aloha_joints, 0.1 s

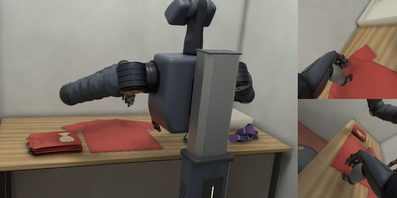R joints 56 48 -76 138 64 -61 2, 304 -45 82, 0 0 -100, 11 99 0, 28, tips 15 26 124, 21 69 125, 4 70 125, -12 71 122, -28 73 109. L joints 64 30 -64 108 51 -77 33, 539 34 142, 0 0 -100, -82 57 0, 28, tips 15 -27 123, 21 -69 125, 4 -70 125, -12 -71 122, -27 -73 109. Torso joints 650. Base. Camera -1074 692 610, 88 -41 -24, -41 -91 7
[1.122, 0.531, -1.119, 1.876, 0.895, -1.337, 0.585, 0.29, 0.015, -0.027, 0.123, 0.021, -0.069, 0.125, 0.004, -0.070, 0.125, -0.012, -0.071, 0.122, -0.027, -0.073, 0.109, 0.974, 0.832, -1.332, 2.414, 1.119, -1.073, 0.043, 0.29, 0.015, 0.026, 0.124, 0.021, 0.069, 0.125, 0.004, 0.070, 0.125, -0.012, 0.071, 0.122, -0.028, 0.073, 0.109, 0.650, 0.000, 0.000, 0.000]

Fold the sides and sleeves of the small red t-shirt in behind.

[1.127, 0.490, -1.128, 1.804, 0.955, -1.275, 0.447, 0.33, 0.015, -0.023, 0.124, 0.021, -0.071, 0.125, 0.004, -0.070, 0.125, -0.012, -0.071, 0.122, -0.027, -0.073, 0.109, 0.963, 0.824, -1.340, 2.413, 1.098, -1.071, 0.050, 0.33, 0.015, 0.023, 0.125, 0.021, 0.071, 0.125, 0.004, 0.071, 0.125, -0.012, 0.071, 0.122, -0.028, 0.073, 0.109, 0.650, 0.000, 0.000, 0.000]
